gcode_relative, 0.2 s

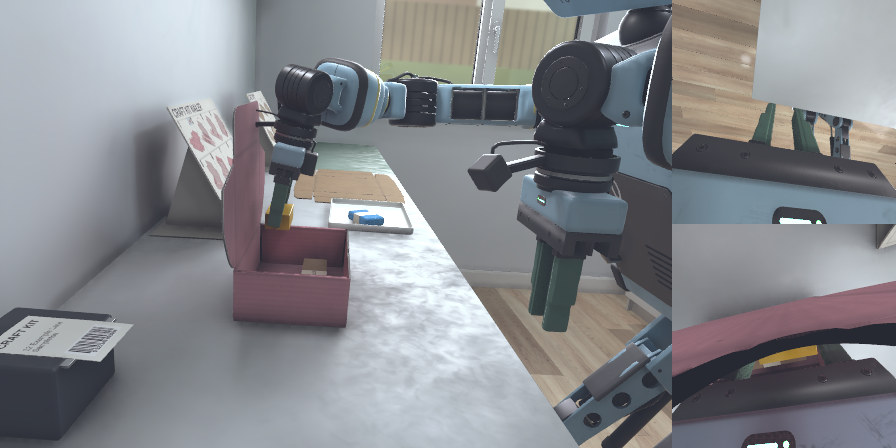R 647 -76 115, 17 -1 -99, -2 -100 0, 74. L 351 330 142, 0 0 -100, 0 -100 0, 24. Base. Camera 573 792 343, -3 -96 -27, -100 1 6

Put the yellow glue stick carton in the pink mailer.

T1 G91 G1 X0.0 Y0.3 Z-7.5 A0.0 B0.0 C0.0 S62.8
